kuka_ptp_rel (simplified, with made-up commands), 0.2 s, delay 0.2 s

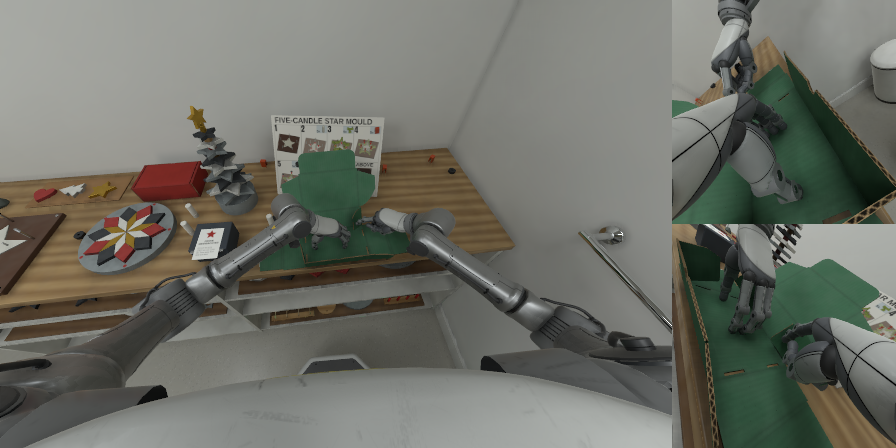R joints 11 41 -35 113 43 -42 -3, 561 -179 35, 19 20 -96, 66 70 28, 0, tips 27 86 102, 33 119 131, 5 43 70, -10 41 63. L joints 30 22 -48 102 53 -68 -26, 529 -16 18, 2 -1 -100, -10 99 -1, 84, tips 11 -1 134, 25 -101 136, 6 -103 135, -11 -102 131. Torso joints 842. Base. Head -4 53. Camera 124 -6 692, 59 -4 -80, -8 -100 0

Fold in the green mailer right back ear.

R: PTP_REL {A1 1.08, A2 -2.26, A3 -0.76, A4 -2.68, A5 -1.48, A6 0.27, A7 0.00}
L: PTP_REL {A1 -0.02, A2 0.02, A3 0.01, A4 0.05, A5 0.00, A6 -0.01, A7 0.00}
L: GRIP(82.2)
L: SET_thumb({thumb_x -0.9, thumb_y -2.7, thumb_z 0.3})
L: SET_index({index_x 0.0, index_y 1.9, index_z 0.0})
L: SET_middle({middle_x 0.2, middle_y 4.6, middle_z -1.2})
SET_base({forward 0.0, left -0.1, turn_left -0.04})
